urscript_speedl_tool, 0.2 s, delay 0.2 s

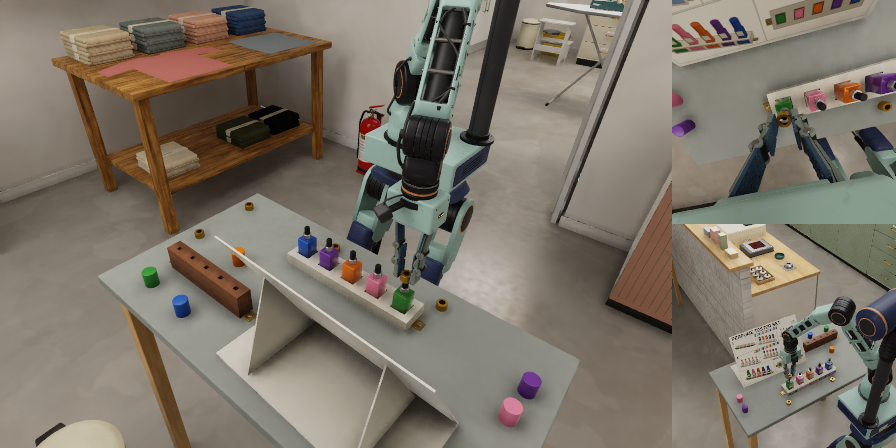R 154 570 647, 1 100 0, -77 1 64, 24. Base. Camera 701, 1 58 81, 100 -2 0

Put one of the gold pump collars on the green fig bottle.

speedl(in_tool([-0.004, 0.005, 0.021, 0.00, 0.00, 0.00]), a=5)
rq_move(232)
set_base([0.000, 0.000, 0.00])
